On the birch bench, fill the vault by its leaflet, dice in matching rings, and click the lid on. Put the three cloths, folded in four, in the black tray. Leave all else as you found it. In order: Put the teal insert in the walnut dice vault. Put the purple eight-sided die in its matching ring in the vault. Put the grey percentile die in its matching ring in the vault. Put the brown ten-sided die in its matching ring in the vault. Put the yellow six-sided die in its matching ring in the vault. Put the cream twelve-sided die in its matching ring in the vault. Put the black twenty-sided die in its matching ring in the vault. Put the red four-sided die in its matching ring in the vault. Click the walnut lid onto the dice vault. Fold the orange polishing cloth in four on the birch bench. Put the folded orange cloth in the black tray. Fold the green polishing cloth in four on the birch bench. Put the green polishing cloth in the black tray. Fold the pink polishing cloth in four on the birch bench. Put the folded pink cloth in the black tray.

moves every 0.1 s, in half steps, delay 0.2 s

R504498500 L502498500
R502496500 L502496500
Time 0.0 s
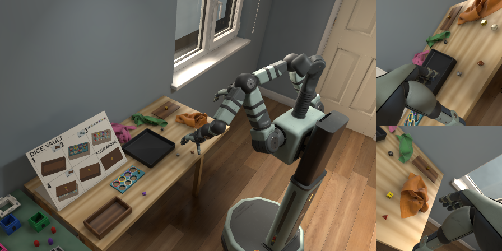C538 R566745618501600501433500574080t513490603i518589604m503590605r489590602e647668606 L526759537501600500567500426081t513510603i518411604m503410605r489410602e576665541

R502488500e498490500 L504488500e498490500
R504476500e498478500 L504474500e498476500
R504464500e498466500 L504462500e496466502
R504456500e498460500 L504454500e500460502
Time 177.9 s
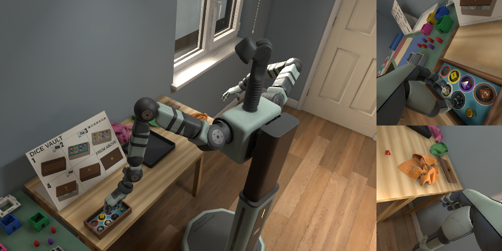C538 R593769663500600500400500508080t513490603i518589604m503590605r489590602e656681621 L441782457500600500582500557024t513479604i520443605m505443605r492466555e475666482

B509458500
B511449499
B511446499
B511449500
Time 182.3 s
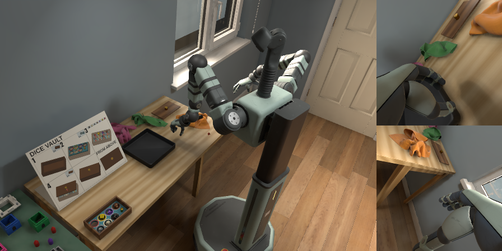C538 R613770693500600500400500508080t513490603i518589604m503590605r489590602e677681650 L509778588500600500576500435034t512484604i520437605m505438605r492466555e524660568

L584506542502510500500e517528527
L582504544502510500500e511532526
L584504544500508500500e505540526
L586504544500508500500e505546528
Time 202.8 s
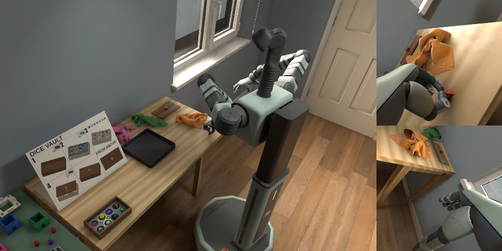C538 R613770693500600500400500508080t513490603i518589604m503590605r489590602e677680650 L556796612499600500565500424000t514468591i516455592m505464562r492466555e538696590

L504470498500504498500
L504472498500504498500
L502480496
L500488496500502500500
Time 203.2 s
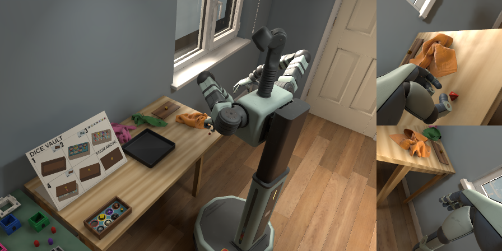C538 R614770693500600500400500508080t513490603i518589604m503590605r489590602e677680650 L556791612500600500563500423005t514473591i515447592m505464562r492466555e537692589

hold
hold
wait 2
L500500500 B499500500
L498500504 B497501500
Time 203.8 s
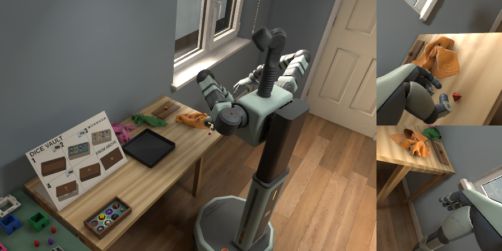C538 R614770693500600500400500508080t513490603i518589604m503590605r489590602e677680650 L556789612500600500562499422005t514473591i515447592m505464562r492466555e537689588

L496498506 B495502500
L494498506 B494502500
L494498508 B493502500
L493498512 B492502500
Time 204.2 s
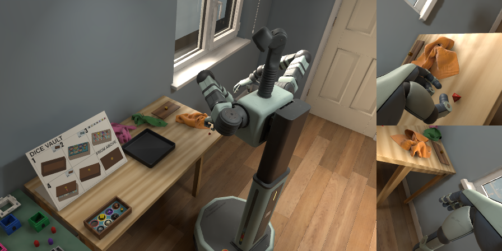C538 R614770691500600500400500508080t513490603i518589604m503590605r489590602e677680649 L556789612500600499562499422005t514473591i515447592m505464562r492466555e537689587

L493498516 B491503500
L491498516 B489503500
L489500519 B488504500
L489498519 B487504500
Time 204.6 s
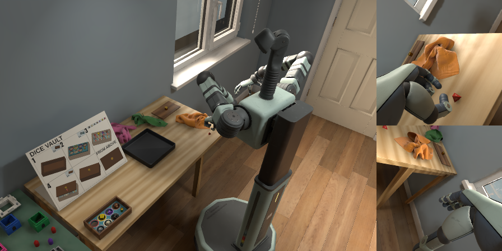C538 R616770688500600500400500508080t513490603i518589604m503590605r489590602e679680646 L556789612500600499562499422005t514473591i515447592m505464562r492466555e537689583

L489498520 B487504500
L487498523 B486504501
L487500527 B485505501
L487500527 B485505500
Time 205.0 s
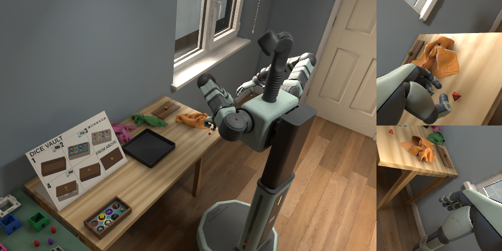C538 R618769683500600500400500508080t513490603i518589604m503590605r489590602e681680640 L556788612500600500562500422005t514473591i515447592m505464562r492466555e537688577

L487498525 B485505500
L485498527 B484505500
L485498529 B483505500
L487498527 B483505500
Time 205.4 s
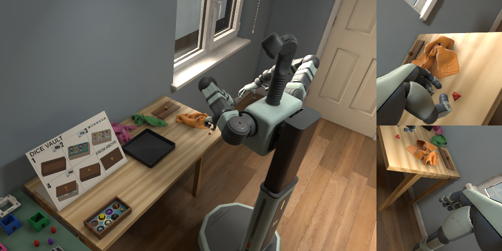C538 R621770677500600500400500508080t513490603i518589604m503590605r489590602e684680635 L556789612500600499562499422005t514473591i515447592m505464562r492466555e538689571

L487498527 B484505500
L485498527 B484505500
L485498527e494512500 B484505500
L485498527 B484505500
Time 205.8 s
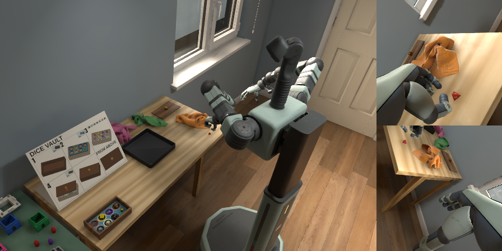C538 R624769670500600500400500508080t513490603i518589604m503590605r489590602e687680628 L557789611500600499562499422005t514473591i515447592m505464562r492466555e541689564

L487498525 B485505500
L487498523 B486505501
L489500522 B486504501
L489500522 B487504500
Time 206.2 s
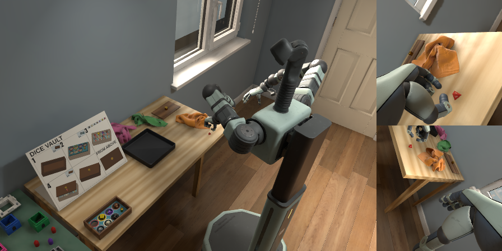C538 R627770664500600500400500508080t513490603i518589604m503590605r489590602e690680622 L557788611500600500563499422005t514473591i515447592m505464562r492466555e543690557

L491498520 B488504500
L491496518 B489503500
L491498514 B490503500
L492498512 B491503500
